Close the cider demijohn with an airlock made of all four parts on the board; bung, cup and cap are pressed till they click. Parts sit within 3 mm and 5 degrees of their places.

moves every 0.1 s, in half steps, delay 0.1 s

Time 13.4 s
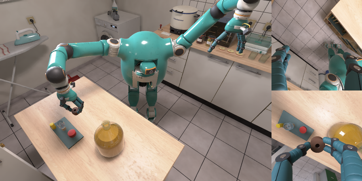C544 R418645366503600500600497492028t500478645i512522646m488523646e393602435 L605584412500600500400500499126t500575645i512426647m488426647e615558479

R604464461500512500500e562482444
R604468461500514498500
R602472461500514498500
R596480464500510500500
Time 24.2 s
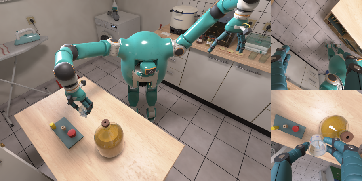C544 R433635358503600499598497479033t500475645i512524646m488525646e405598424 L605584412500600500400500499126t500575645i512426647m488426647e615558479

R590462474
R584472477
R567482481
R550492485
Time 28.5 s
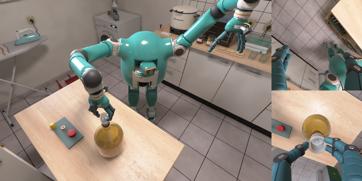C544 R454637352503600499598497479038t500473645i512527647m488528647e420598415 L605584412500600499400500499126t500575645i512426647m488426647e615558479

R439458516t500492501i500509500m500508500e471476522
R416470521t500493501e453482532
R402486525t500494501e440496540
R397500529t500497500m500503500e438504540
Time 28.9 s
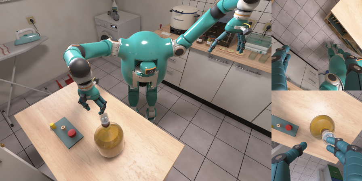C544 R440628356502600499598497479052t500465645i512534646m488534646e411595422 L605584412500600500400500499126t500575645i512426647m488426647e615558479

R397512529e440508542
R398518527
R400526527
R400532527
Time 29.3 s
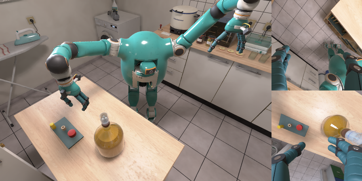C544 R418631362502600499598497479055t500463646i512535646m488536646e398597431 L605584412500600499400500499126t500575645i512426647m488426647e615559479

R402538527
R404542525
R406546526
R408552524e471510536
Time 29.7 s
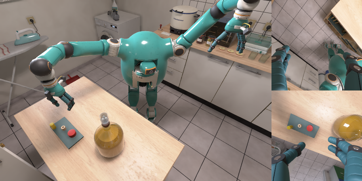C544 R397639368502600499598498479056t500463645i512535646m488536646e389601440 L605584412500600499400500499126t500575645i512426647m488426647e615558479

R412558525
R414560525
R418568523
R423572520500500500500
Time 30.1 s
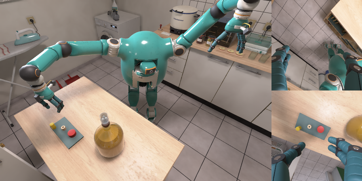C544 R378652373502600499598498479056t500463645i512535646m488536646e384605446 L605584412500600499400500499126t500575645i512426647m488426647e615558479

R427578520
R433582519
R441586516
R450588515500500500500
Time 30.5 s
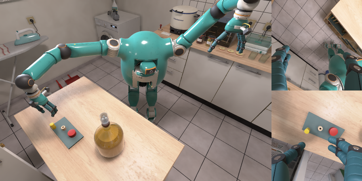C544 R363669377502600499598497478056t500463645i512535646m488536646e382611448 L605584412500600499400500499126t500575645i512426647m488426647e615558479

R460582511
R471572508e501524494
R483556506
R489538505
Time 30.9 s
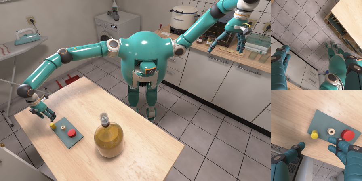C544 R355686379503600500598497478056t500463645i512535646m488536646e382617447 L605584412500600500400500499126t500575645i512426647m488426647e615559479

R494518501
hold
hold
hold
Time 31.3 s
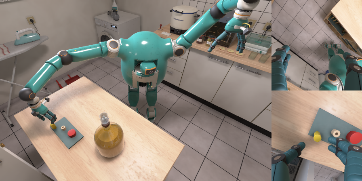C544 R354689379503600499598497478056t500463645i512535646m488536646e382619446 L605584412500600499400500499126t500575645i512426647m488426647e615559479

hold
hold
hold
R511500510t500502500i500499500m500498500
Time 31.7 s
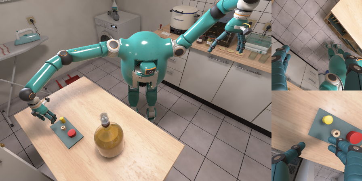C544 R354689379502600499598497478056t500463645i512535646m488536646e382619446 L605584412500600499400500499126t500575645i512426647m488426647e615559479

R521500521t500505500i500495500m500495500
R532502533
R539504540t500505500i500495500m500495500
R543510542498500498500t500505500i500495500m500495500
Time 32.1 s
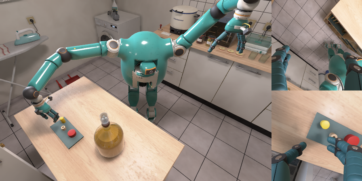C544 R360689384502600499598498478048t500467646i512532646m488532647e378614455 L605584412500600500400500499126t500575645i512426647m488426647e615559479

R541520538t500507498i500495499m500495499
R525534524t500502500i500498500m500497500
R509544509t500508498i500494499m500494499
R502540502t500499501i500500501m500500501
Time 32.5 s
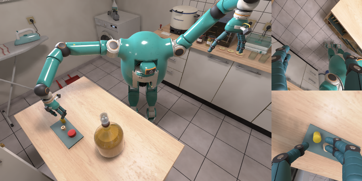C544 R366696391503600499598497478036t500473645i512527646m488526646e377613460 L605584412500600500400500499126t500575645i512426647m488426647e615559479

R500528500
R500514500t500496501
Rm500501500
hold
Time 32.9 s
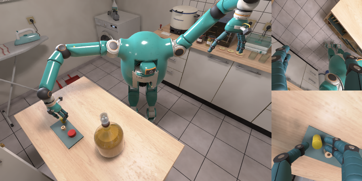C544 R366700391503600499598497478038t500472645i512527647m488527647e377615459 L605584412500600499400500499126t500575645i512426647m488426647e615559479

hold
Rt500508500i500491500m500491500
Rt500512500i500488500m500488500
Rt500512500i500487500m500488500
Rt500504500i500498500m500498500
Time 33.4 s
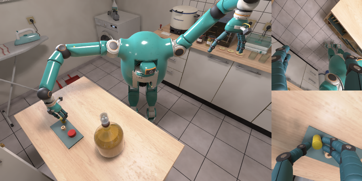C544 R366700391503600499598497478020t500481646i512517647m488518647e377615459 L605584412500600499400500499126t500575645i512426647m488426647e615559479

Rt500503499i500497499m500497499
Rt500506497i500495497m500495497
Rt500508496i500493497m500493497
Rt500507497
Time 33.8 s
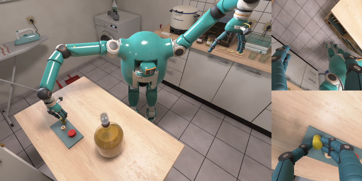C544 R366700391503600499598497478018t500482645i512516646m488516646e377615459 L605584412500600500400500499126t500575645i512426647m488426647e615559479

Rt500508497i500493498
hold
R500492498
R500478498
R504458497
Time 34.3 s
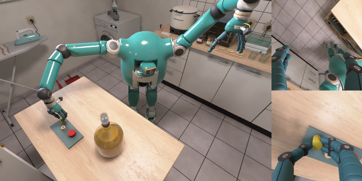C544 R366699391503600499598497478017t500482645i512516646m488516646e377614459 L605584412500600500400500499126t500575645i512426647m488426647e615559479

R513438494
R526424487
R539414481
R552410475
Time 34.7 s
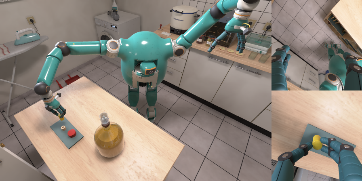C544 R370685389503600499598497478017t500482645i512516646m488516646e377609461 L605584412500600499400500499126t500575645i512426647m488426647e615559479

R558412471e510476485
R565416470
R569420467
R575428468
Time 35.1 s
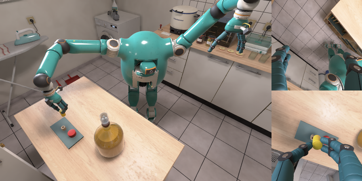C544 R383666383503600499598497479017t500482645i512516646m488516646e379605457 L605584412500600499400500499126t500575645i512426647m488426647e615558479

R577426464
R577428464
R579432464
R581436464
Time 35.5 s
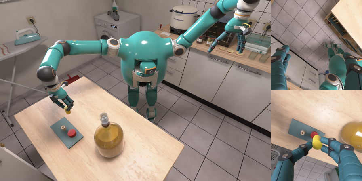C544 R400651376503600499598497479017t500482645i512516646m488516646e385603446 L605584412500600500400500499126t500575645i512426647m488426647e615558479

R582438463
R584440463
R586442463502500500500e557474439
R588444461
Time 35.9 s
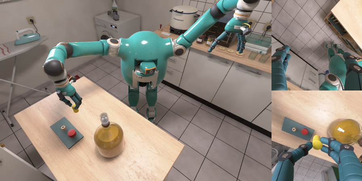C544 R417637368503600499598497479017t500482645i512516646m488516646e395600434 L605584412500600500400500499126t500575645i512426647m488426647e615558479

R590446462
R590448462e573468449
R590454460e583462453
R588460461e584468459
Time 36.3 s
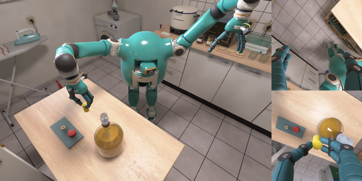C544 R436626360503600500598497479017t500482645i512516646m488516646e411593422 L605584412500600500400500499126t500575645i512426647m488426647e615559479

R579470464
R565482470
R549490478
R530496488
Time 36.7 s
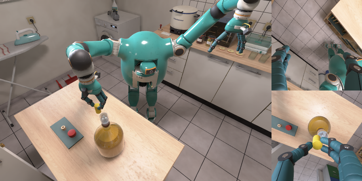C544 R452620352503600500598497479017t500482645i512516646m488516646e426590416 L605584412500600500400500499126t500575645i512426647m488426647e615558479

R513500496
hold
hold
hold
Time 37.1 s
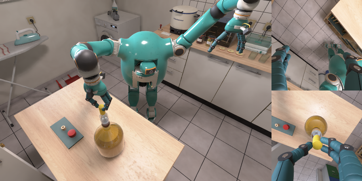C544 R455620351503600500598497479017t500482645i512516646m488516646e428590415 L605584412500600499400500499126t500575645i512426647m488426647e615558479

R500512500
R500524502502502500500
R498532502
R498532502502500500500
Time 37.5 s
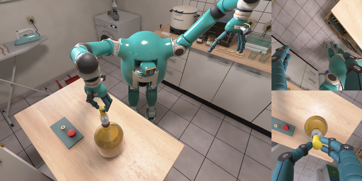C544 R455624352503600501597497478017t500482645i512516646m488516646e426592415 L605584412500600500400500499126t500575645i512426647m488426647e615558479

R500532502
R502530500
R500530500
R498528500
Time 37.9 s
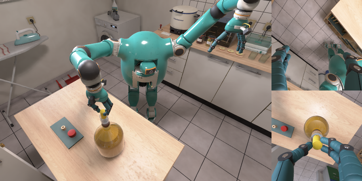C544 R455631352503600501598497478017t500482645i512516646m488516646e423596415 L605584412500600499400500499126t500575645i512426647m488426647e615558479

R498524500
R500518500
hold
hold
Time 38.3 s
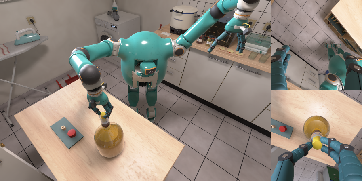C544 R455634352503600501597497478017t500482645i512516646m488516646e422597415 L605584412500600499400500499126t500575645i512426647m488426647e615558479

R500500500
hold
Rt500506498i500495498m500496499
Rt500502500i500498500m500499500
Rt500499500i500501500m500501500
Rt500498500i500502500m500502500
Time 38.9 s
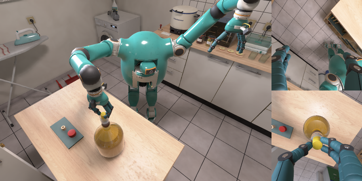C544 R455634352503600501597497478019t500481645i512517647m488517646e422597415 L605584412500600500400500499126t500575645i512426647m488426647e615558479

Rt500497500i500503500m500503500
Rt500496500i500504500m500504500
Rt500491500i500510500m500510500
hold
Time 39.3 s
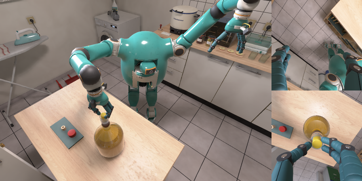C544 R455634352503600501597497478026t500478645i512520647m488521646e422597415 L605584412500600500400500499126t500575645i512426647m488426647e615558479

Rt500494500i500507500
hold
hold
Rm500501500
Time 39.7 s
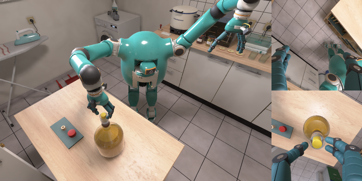C544 R455634352503600501598497478042t500470645i512529647m488529646e422597415 L605584412500600500400500499126t500575645i512426647m488426647e615558479

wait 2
R500482500t500491500i500509500m500509500
R494462501t500485500i500515500m500515500e509476505
R471454506
R444462513
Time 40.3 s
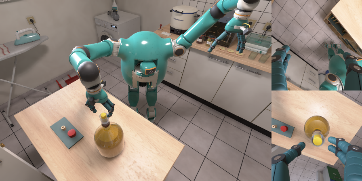C544 R452628352503600501598497478065t500458645i512540647m488540647e422594416 L606584412500600499400500499126t500575645i512426647m488426647e615558479

R419496517
R407526520
R407550520t500499500
R412560521e430526543
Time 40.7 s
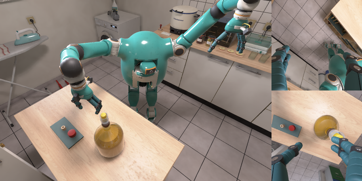C544 R431634357503600501597497478071t500455645i512543647m488543646e409597422 L605584412500600500400500499126t500575645i512426647m488426647e615558479

R417566519498500500500e436524542
R421570520
R423574518
R427580516
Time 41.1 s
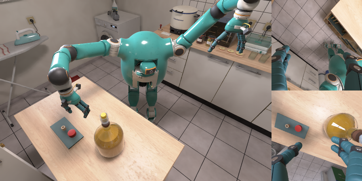C544 R417647360503600500598497478071t500455645i512543647m488543646e397603430 L605584412500600499400500499126t500575645i512426647m488426647e615558479

R431582515
R433584515
R437586516498498500500
R442590514e477524523
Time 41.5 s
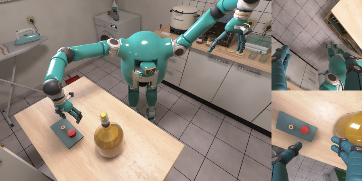C544 R402665364503600500598497478071t500455645i512543647m488543646e390610437 L605584412500600499400500499126t500575645i512426647m488426647e615558479

R446594513
R452594512
R460586511
R471576508
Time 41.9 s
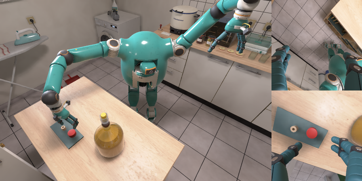C544 R392684366503600500598497479071t500455645i512543647m488543646e387616439 L605584412500600499400500499126t500575645i512426647m488426647e615559479

R481560506
R488544502
R496522499
R500506500
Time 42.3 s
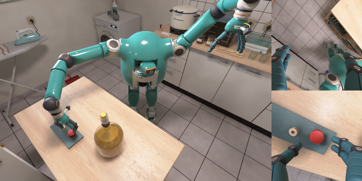C544 R389694367503600500598497479071t500455645i512543647m488543646e387620439 L605584412500600499400500499126t500575645i512426647m488426647e615559479

hold
hold
R502516502t500504500i500496500m500496500
R501532504500500502500t500505500i500497500
R502544502t500515498i500489499m500488499
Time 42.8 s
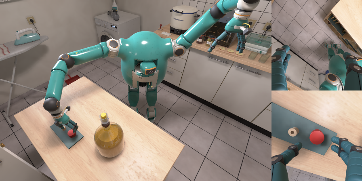C544 R389696367503600499598497479068t500457645i512542647m488542646e387622439 L605584412500600499400500499126t500575645i512426647m488426647e615559479

R500544500t500504500i500497500m500497500e505514495
R500540500t500515498i500488499m500488499e505512495
R500528500t500495501i500502500m500503501e504508497
R500516502e502506500
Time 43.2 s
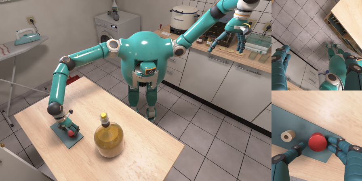C544 R389705367502600499598497479047t500469644i512533646m488533646e388625438 L605584412500600500400500499126t500575645i512426647m488426647e615559479

R500504500
Rm500503500
hold
Rt500504500i500496500m500495500
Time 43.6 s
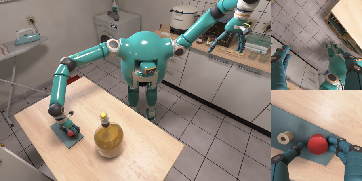C544 R389706367502600499598498479060t500461645i512538646m488538647e388625438 L605584412500600500400500499126t500575645i512426647m488426647e615558479

Rt500512500i500488500m500488500
Rt500512500m500488500
Rt500512500i500488500m500488500
Rt500505499i500497500m500496499
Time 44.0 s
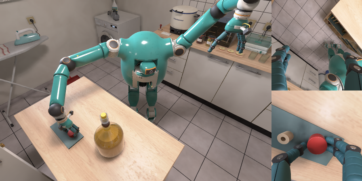C544 R389706367502600499598497479042t500470646i512529647m488529647e388625438 L605584412500600500400500499126t500575645i512426647m488426647e615558479

Rt500514496i500491498m500490497
Rt500522491i500485495m500484494
Rt500522492i500484495m500483495
Rt500524492i500481495m500480495
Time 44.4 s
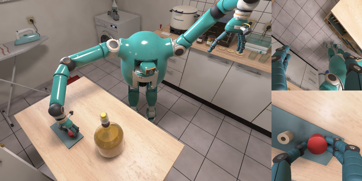C544 R389706367502600499598498479040t500472645i512528646m488529646e388625438 L605584412500600500400500499126t500575645i512426647m488426647e615558479

Ri500481495
R500498500t500523492
R502484500m500480494
R504468499
